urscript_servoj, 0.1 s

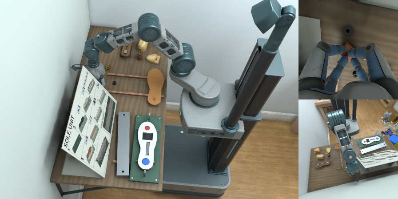R joints 35 -42 35 89 0 56 133, 629 -35 33, 0 0 -100, -58 -81 0, 28, tips 0 -24 157, 13 0 152, 0 23 157, -13 0 152. Torso joints 571. Base. Camera 364 986 1357, -1 -58 -81, -100 -7 7
servoj([0.6025, -0.7386, 0.6117, 1.5587, -0.0002, 0.9742, 2.3264])
rq_move(211)
set_thumb([0.000, -0.024, 0.157])
set_index([0.013, 0.000, 0.152])
set_middle([0.000, 0.023, 0.157])
set_ring([-0.013, 0.000, 0.152])
set_torso([0.571])
set_base([0.000, 0.000, 0.0000])

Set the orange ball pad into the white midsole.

servoj([0.6324, -0.7471, 0.5466, 1.5479, -0.0005, 1.0496, 2.2966])
rq_move(234)
set_thumb([0.000, -0.016, 0.154])
set_middle([0.000, 0.013, 0.153])
set_ring([-0.012, 0.000, 0.152])
